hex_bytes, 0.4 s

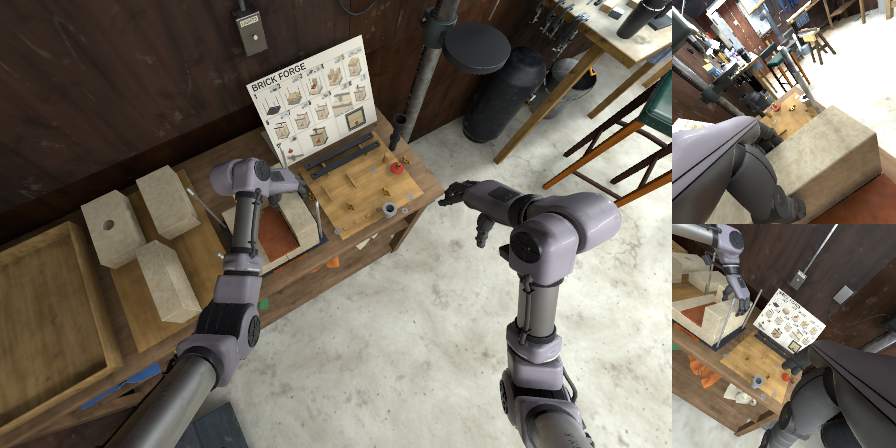R 269 573 234, 0 100 0, -51 0 86, 96, tips 15 -12 123, 26 104 125, 5 107 125, -16 106 122, -40 102 103. L -134 760 370, -1 100 0, -87 -1 -50, 58, tips 15 -10 124, 24 -83 125, 5 -83 125, -14 -83 121, -35 -82 109. Base. Head 0 68. Camera 934, 0 93 37, 100 0 0

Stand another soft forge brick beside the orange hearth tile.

8008008008008008000088008008008008008008008008008008008008008008007FC7FD7F28008008006317DDA0787880D6E782680076581B8007B58078277C37FE800800800800800
